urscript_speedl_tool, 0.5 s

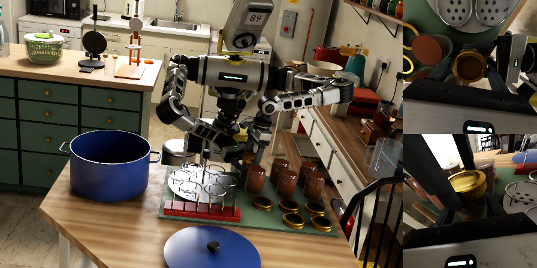R 276 758 1498, 56 22 -80, -82 0 -58, 67. L 275 709 1498, -12 99 -4, -28 0 96, 81. Base. Camera 817, 5 39 92, 99 -12 0

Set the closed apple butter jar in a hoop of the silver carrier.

speedl(in_tool([0.000, 0.000, 0.000, 0.00, 0.00, 0.00]), a=5) # right
rq_move(114) # right
speedl(in_tool([0.000, 0.000, -0.001, 0.00, 0.00, 0.01]), a=5) # left
rq_move(109) # left
set_base([0.000, 0.000, 0.000])
